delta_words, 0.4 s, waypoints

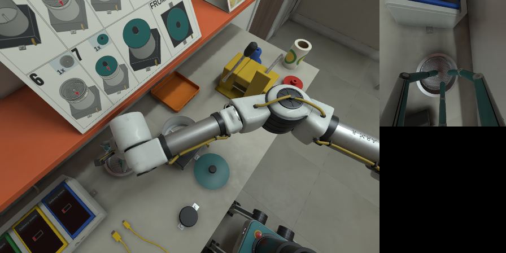R -226 653 205, -37 92 9, -24 -19 95, 30, tips 0 -21 200, 18 11 200, -19 10 200. Camera 725, 4 89 45, 100 -5 0

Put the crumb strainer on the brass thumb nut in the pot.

R down 52 away 2 tipaway 0 open 1t500500500i501500499m500500500
